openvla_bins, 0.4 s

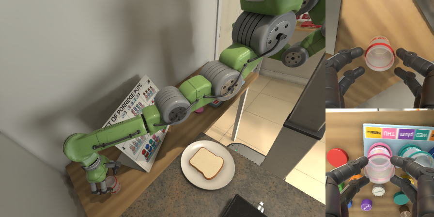R 471 -265 999, 17 72 67, -71 56 -43, 34, tips 19 -25 146, 18 25 146, -18 25 146, -18 -26 146. L -224 297 620, 11 73 67, -1 68 -74, 51, tips 18 33 146, 18 -34 146, -18 -33 146, -18 34 146. Base. Camera 673, -17 -72 -67

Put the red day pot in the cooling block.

130 137 136 128 128 128 72 129 123 130 128 137 131 128 137 131 128 117 130 129 133 133 128 128 128 78 128 125 128 128 131 128 128 131 128 128 125 128 128 128 128
